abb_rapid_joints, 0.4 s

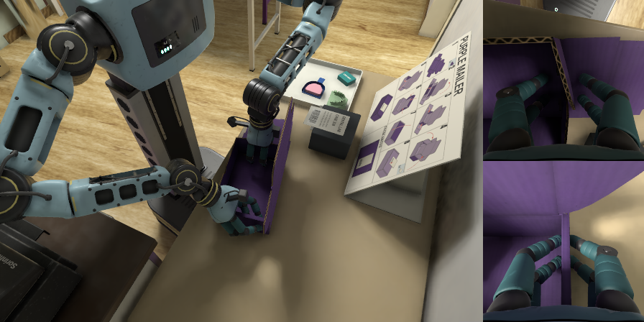R joints 44 68 -79 126 20 -44 148, 467 -184 835, 63 26 -73, 38 -92 0, 2, tips 19 -6 130, 19 12 130, -19 12 131, -19 -7 130. L joints 80 19 -107 107 75 -74 22, 352 8 818, 0 0 -100, -34 94 0, 43, tips 19 30 131, 19 -30 131, -19 -30 131, -19 31 131. Torso joints 693. Base. Camera 647 -416 1535, -37 42 -83, 79 61 -5
T_ROB_R: MoveAbsJ [44.2,68.1,-79.2,125.5,20.0,-44.3,148.1], vmax, fine, tool0;
T_ROB_R: g_MoveTo 2.3;
T_ROB_R: Set_thumb [18.6,-6.5,129.8];
T_ROB_R: Set_index [18.6,12.0,129.7];
T_ROB_R: Set_middle [-18.6,11.8,131.1];
T_ROB_R: Set_ring [-18.6,-6.8,129.7];
T_ROB_L: MoveAbsJ [80.4,19.0,-106.6,107.1,75.2,-74.2,21.7], vmax, fine, tool0;
T_ROB_L: g_MoveTo 43.2;
T_ROB_L: Set_thumb [18.8,29.9,131.1];
T_ROB_L: Set_index [18.6,-29.6,130.9];
T_ROB_L: Set_middle [-18.6,-29.9,130.8];
T_ROB_L: Set_ring [-18.6,30.8,130.9];
Set_torso [693.3];
Set_base [0.0,0.0,0.0];

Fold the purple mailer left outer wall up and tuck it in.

T_ROB_R: MoveAbsJ [44.9,67.0,-81.9,123.1,17.4,-42.5,150.2], vmax, fine, tool0;
T_ROB_R: g_MoveTo 0.0;
T_ROB_R: Set_thumb [19.0,18.4,112.9];
T_ROB_R: Set_index [18.6,-24.3,104.1];
T_ROB_R: Set_middle [-18.6,-27.5,101.6];
T_ROB_R: Set_ring [-18.6,29.1,102.0];
T_ROB_L: MoveAbsJ [79.3,18.6,-107.6,105.8,74.1,-73.0,21.4], vmax, fine, tool0;
T_ROB_L: g_MoveTo 44.2;
T_ROB_L: Set_thumb [18.8,30.4,131.7];
T_ROB_L: Set_index [18.6,-29.8,131.4];
T_ROB_L: Set_middle [-18.6,-30.9,131.2];
T_ROB_L: Set_ring [-18.6,30.5,131.4];
Set_torso [703.9];
Set_base [0.0,-0.1,0.0];
